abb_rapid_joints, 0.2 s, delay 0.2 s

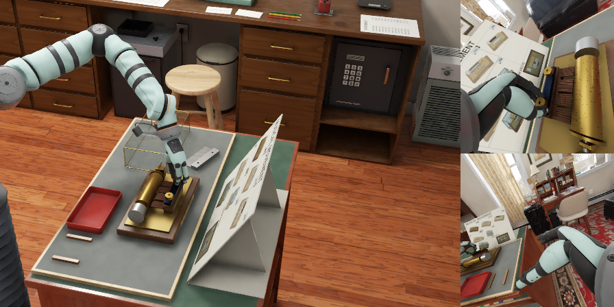R joints 14 55 2 136 -119 61 -125, 411 -136 1013, -5 91 -41, 99 1 -11, 81, tips 13 -10 103, 18 89 104, 3 90 105. L joints 52 102 -60 102 113 -37 2, 489 462 899, -1 0 -100, -94 33 1, 15, tips 12 -25 104, 18 -52 106, 3 -53 106. Torso joints 209. Base. Camera 1328 -485 1894, -47 67 -58, 80 59 4
T_ROB_R: MoveAbsJ [14.3,54.5,1.8,136.0,-119.3,60.9,-124.8], vmax, fine, tool0;
T_ROB_R: g_MoveTo 80.6;
T_ROB_R: Set_thumb [12.6,-10.3,103.3];
T_ROB_R: Set_index [17.8,89.0,104.3];
T_ROB_R: Set_middle [3.4,89.6,105.3];
T_ROB_L: MoveAbsJ [51.7,101.9,-60.4,102.2,112.5,-37.5,2.4], vmax, fine, tool0;
T_ROB_L: g_MoveTo 15.3;
T_ROB_L: Set_thumb [12.3,-24.5,104.1];
T_ROB_L: Set_index [17.9,-52.0,105.7];
T_ROB_L: Set_middle [3.2,-52.9,105.5];
Set_torso [209.0];
Set_base [0.0,0.0,0.0];

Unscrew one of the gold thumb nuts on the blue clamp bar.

T_ROB_R: MoveAbsJ [14.3,54.5,1.9,136.1,-119.4,60.9,-124.7], vmax, fine, tool0;
T_ROB_L: MoveAbsJ [54.9,99.8,-60.7,113.6,72.8,-60.2,85.8], vmax, fine, tool0;
T_ROB_L: g_MoveTo 0.3;
T_ROB_L: Set_thumb [14.4,-38.7,99.5];
T_ROB_L: Set_index [16.8,-39.1,100.8];
T_ROB_L: Set_middle [3.5,-46.4,102.7];
